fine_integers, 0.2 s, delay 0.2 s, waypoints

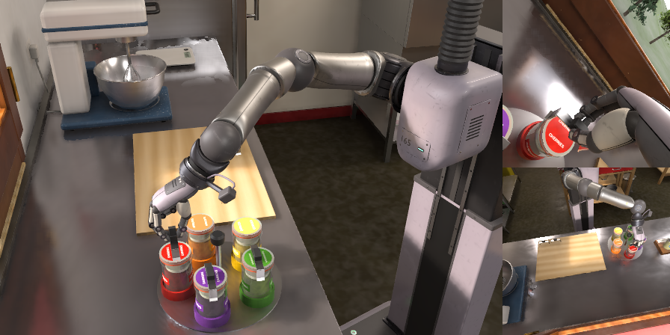R 691 -40 1016, 0 0 -100, 94 -34 0, 9, tips 13 28 104, 19 50 105, 6 50 105, -9 36 46. Base. Camera 964 690 1658, -44 -72 -55, -85 52 0
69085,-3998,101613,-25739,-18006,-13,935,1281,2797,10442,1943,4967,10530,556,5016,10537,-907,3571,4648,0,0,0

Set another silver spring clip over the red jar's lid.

69029,-3959,99462,-25741,-18010,-32,0,1380,4053,10057,1897,4335,10370,478,4598,10339,-910,3574,4640,6,-3,1
